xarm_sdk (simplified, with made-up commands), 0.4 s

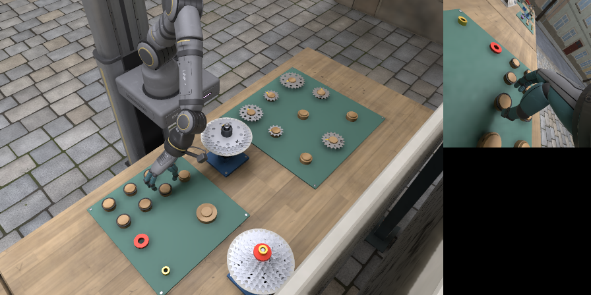R 396 -263 53, 0 -1 -100, -26 -97 1, 51, tips 12 7 104, 18 71 105, 3 71 105. Base. Camera 915 -550 892, -45 46 -77, 70 71 1
arm.set_servo_cartesian([395.9, -262.8, 52.6, 179.4, 0.0, -14.9])
arm.set_gripper_position(536)
arm.move_thumb(12.5, 7.4, 104.5)
arm.move_index(17.8, 70.7, 105.3)
arm.move_middle(3.3, 71.1, 104.9)
base.move(0.0, 0.0, 0.0)

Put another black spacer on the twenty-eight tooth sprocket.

arm.set_servo_cartesian([395.9, -263.0, 45.0, 179.4, -0.1, -14.9])
arm.set_gripper_position(535)
arm.move_thumb(12.5, 7.3, 104.5)
arm.move_index(17.8, 70.9, 105.3)
arm.move_middle(3.4, 70.7, 104.8)
base.move(0.2, 0.1, 0.0)
